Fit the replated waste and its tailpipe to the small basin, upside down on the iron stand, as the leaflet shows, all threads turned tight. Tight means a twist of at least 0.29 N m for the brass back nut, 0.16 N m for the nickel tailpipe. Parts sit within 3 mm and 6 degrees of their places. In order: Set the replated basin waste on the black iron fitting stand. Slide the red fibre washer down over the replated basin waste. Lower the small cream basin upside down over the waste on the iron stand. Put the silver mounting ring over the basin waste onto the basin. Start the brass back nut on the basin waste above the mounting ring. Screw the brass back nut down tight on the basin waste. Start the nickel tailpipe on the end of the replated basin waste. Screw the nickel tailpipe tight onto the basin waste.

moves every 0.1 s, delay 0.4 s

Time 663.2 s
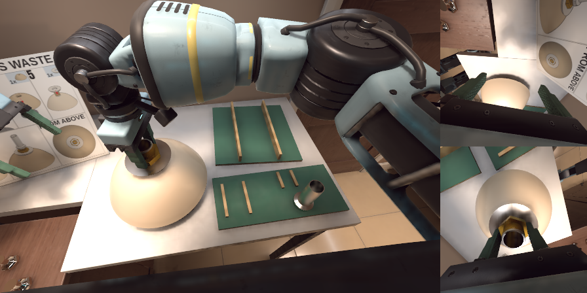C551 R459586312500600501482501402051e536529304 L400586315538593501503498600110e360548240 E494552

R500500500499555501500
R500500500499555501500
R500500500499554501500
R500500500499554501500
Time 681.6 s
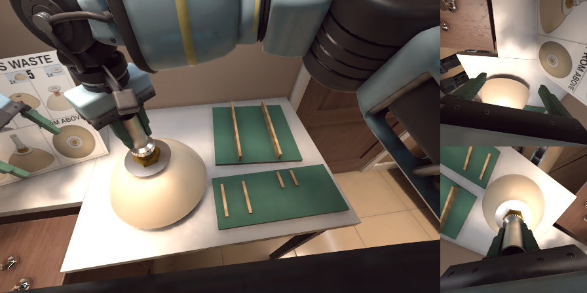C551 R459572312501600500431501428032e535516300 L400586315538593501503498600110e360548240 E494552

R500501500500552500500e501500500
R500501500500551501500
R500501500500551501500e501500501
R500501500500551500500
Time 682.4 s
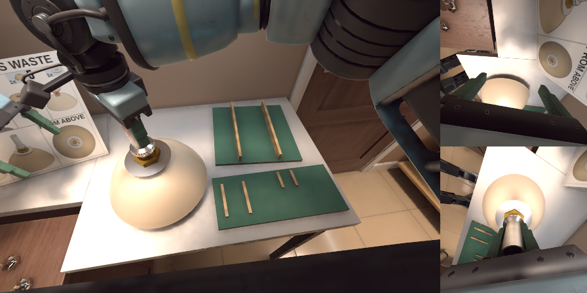C551 R460573312501600500431500572032e535512299 L400586315538593501503498600110e360548240 E494552

hold
R500501500500499501510
hold
hold
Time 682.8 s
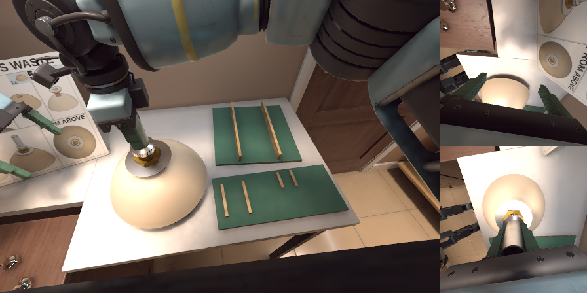C551 R460573312501600500476500597032e535512299 L400586315538593501503498600110e360548240 E494552

R500500500500500500500
R500500500500493500500
R500500500500472500500
R500499501500454500500
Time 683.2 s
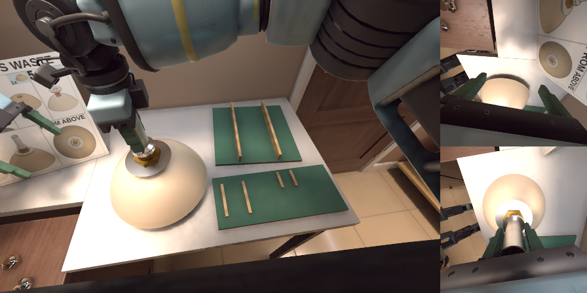C551 R460573312500600500476500597042e535512299 L400586315538593501503498600110e360548240 E494552

R500499501500447500500
R500500500500445500500
R500500500500446500500
R500500500500446501500
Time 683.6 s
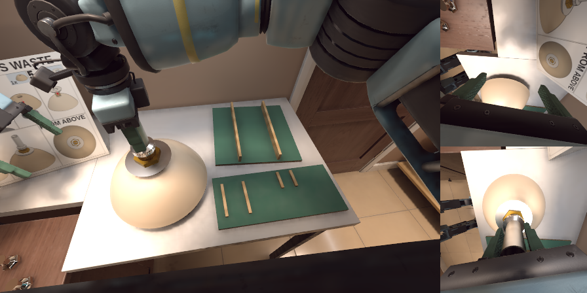C551 R460573312500600500457500590042e535513300 L400586315538593501503498600110e360548241 E494552

R500500500501445501500
R500500500501445500500
R500500499500445500500
R500500500500446500500
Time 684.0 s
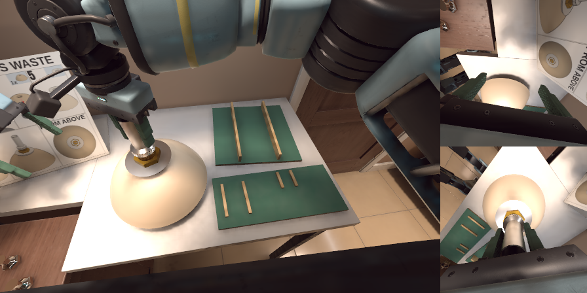C551 R460573312500600500405501530042e536517301 L400586315538593501503498600110e360548240 E494552

R500500500500446500500
R500500500501445500500
R500501500500445500500
R500501500500446500500
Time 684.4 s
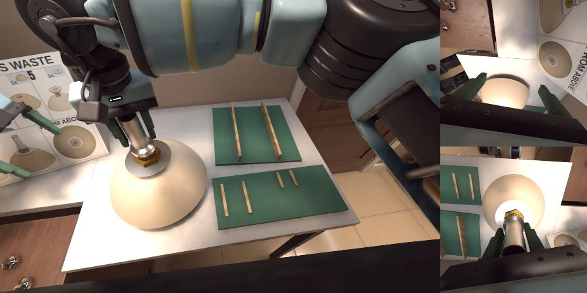C551 R460573312500600500414500449042e536521302 L400586315538593501503498600110e360548240 E494552

R500500500500446500500
R500500500500445500500
R500500500500445500500
R500500500500446501500
